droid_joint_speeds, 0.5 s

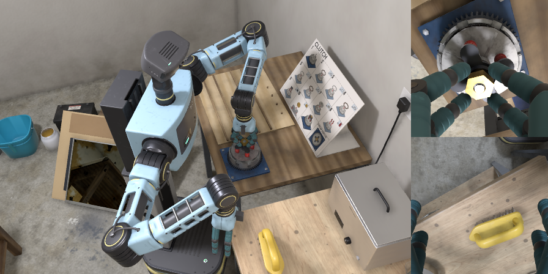R joints -6 93 33 123 -72 110 127, 340 -360 252, 0 0 -100, 0 100 0, 112, tips 19 -66 131, 19 66 131, -19 66 131, -19 -66 131. L joints 110 40 -102 135 -79 80 99, 303 87 134, 0 -1 -100, 99 10 0, 16, tips 19 16 131, 19 -17 131, -19 -17 131, -19 16 131. Torso joints 702. Base. Camera 511 -887 1335, -23 61 -76, 96 26 -8

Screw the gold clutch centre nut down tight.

[0.00, 0.00, 0.00, 0.00, 0.00, 0.00, 0.00, 0.00, 0.000, 0.000, 0.000, 0.000, 0.000, 0.000, 0.000, 0.000, 0.000, 0.000, 0.000, 0.000, 0.06, -0.01, -0.05, 0.00, 0.03, -0.04, 0.89, 0.96, 0.000, 0.003, 0.000, 0.000, 0.011, 0.000, 0.000, 0.007, 0.000, 0.000, -0.014, 0.000, -0.001, 0.000, 0.000, 0.000]
